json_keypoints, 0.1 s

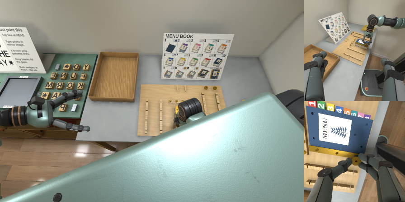R 248 -238 92, 0 0 -100, -99 17 0, 13, tips 0 -13 145, 12 17 146, -12 17 146. L 381 144 355, 0 -87 -50, -100 0 0, 126, tips 0 75 145, 12 -74 147, -12 -74 147. Base. Camera 109 -23 816, 41 -16 -90, -37 -93 0
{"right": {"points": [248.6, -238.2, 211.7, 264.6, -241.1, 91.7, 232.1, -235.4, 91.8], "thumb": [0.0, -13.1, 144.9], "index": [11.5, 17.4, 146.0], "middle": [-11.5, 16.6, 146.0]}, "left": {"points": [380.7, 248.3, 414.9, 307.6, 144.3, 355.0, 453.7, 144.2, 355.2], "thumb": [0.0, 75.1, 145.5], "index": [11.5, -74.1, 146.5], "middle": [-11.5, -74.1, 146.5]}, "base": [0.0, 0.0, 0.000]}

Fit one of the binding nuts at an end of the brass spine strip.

{"right": {"points": [248.6, -237.3, 210.2, 258.2, -239.1, 90.2, 238.4, -235.7, 90.2], "thumb": [0.0, 3.3, 137.5], "index": [11.5, 4.1, 141.4], "middle": [-11.5, 3.2, 141.1]}, "left": {"thumb": [0.0, 75.2, 145.4]}, "base": [-0.1, -0.2, 0.000]}
